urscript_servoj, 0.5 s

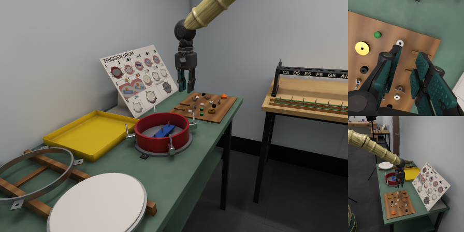R joints 139 12 1 85 -11 -54 -88, 841 -338 119, 0 1 -100, 100 -5 0, 26. Torso joints 527. Base. Camera 491 482 417, 41 -80 -44, -90 -43 -6
servoj([2.4232, 0.2096, 0.0125, 1.4863, -0.1941, -0.9353, -1.5324])
rq_move(195)
set_torso([0.527])
set_base([0.000, 0.000, 0.0000])

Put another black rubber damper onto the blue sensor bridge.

servoj([2.4071, 0.3500, -0.0510, 1.3945, -0.2593, -0.9879, -1.6508])
set_base([0.000, 0.000, -0.0002])
